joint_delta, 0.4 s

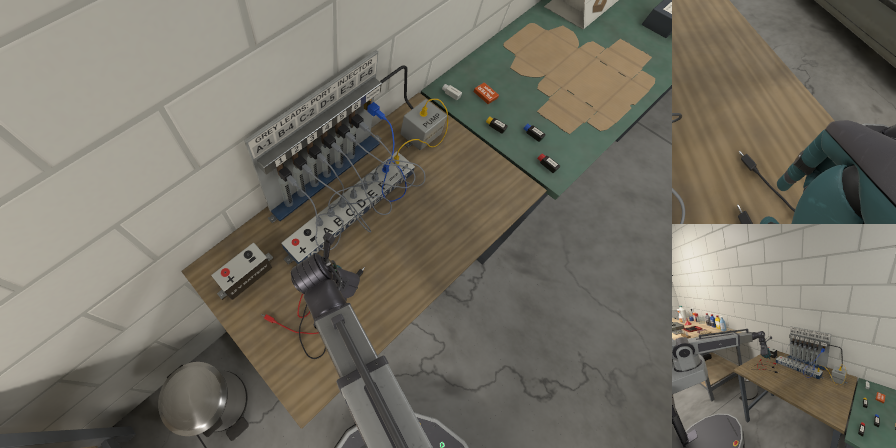R joints 3 85 96 -21 -84 145, 659 -112 934, 51 2 -86, -66 -63 -41, 11, tips 15 27 122, 15 69 123, 6 36 87, -8 31 78, -18 32 71. Torso joints 696. Base. Camera 362 40 1949, 38 -20 -90, -50 -87 -2

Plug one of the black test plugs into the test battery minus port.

R482457615550288662499t500500500i500500500m500500500r500500500l500500500 B500500500
